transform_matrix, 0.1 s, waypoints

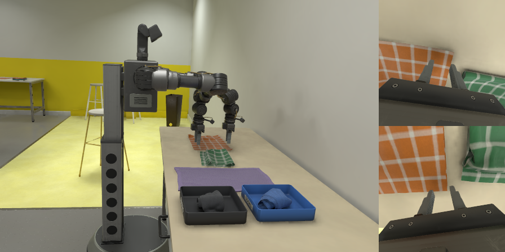R 395 -4 873, 0 6 -100, 12 -99 -6, 38. L 595 8 878, -1 4 -100, -10 -99 -4, 39. Base. Camera 56 -1819 1385, 15 96 -22, 99 -14 5
right matrix: 0.993 0.119 0.001 0.395 0.118 -0.991 0.057 -0.004 0.008 -0.056 -0.998 0.873; gripper: 0.038
left matrix: 0.995 -0.097 -0.007 0.595 -0.097 -0.995 0.038 0.008 -0.011 -0.037 -0.999 0.878; gripper: 0.039
base: 0.000 0.000 0.000

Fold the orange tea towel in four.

right matrix: 1.000 0.005 0.001 0.396 0.005 -0.999 0.044 -0.003 0.002 -0.044 -0.999 0.850; gripper: 0.040
left matrix: 1.000 -0.009 -0.002 0.602 -0.009 -0.999 0.045 -0.004 -0.002 -0.045 -0.999 0.850
